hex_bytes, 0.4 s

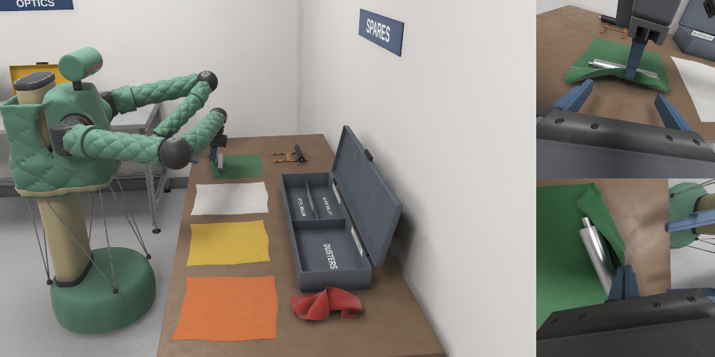R -280 840 2066, -18 98 -1, -98 -18 -5, 2. L -357 829 2068, 92 38 5, 5 0 -100, 109. Base. Camera 1686, -1 42 91, 100 2 0

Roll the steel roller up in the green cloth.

7FE71E77560A7F77FEFFF800800800800800800035800800800
